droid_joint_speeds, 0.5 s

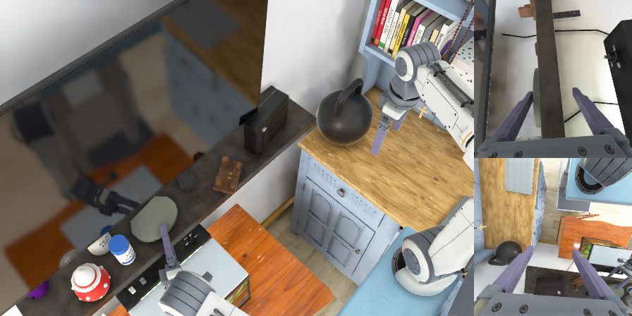R joints 29 -12 106 0 86 -29, 509 -311 297, 0 0 -100, 0 100 0, 80. L joints 13 71 105 136 87 -88, 856 145 -21, 86 -51 0, 0 0 -100, 80. Torso joints 941. Camera 330 348 1156, 39 -38 -84, -74 -68 -4

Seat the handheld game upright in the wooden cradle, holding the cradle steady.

[0.00, 0.00, 0.00, 0.00, 0.00, 0.00, 0.00, 0.05, -0.02, 0.21, -0.05, 0.13, -0.13, 0.01, 0.000]
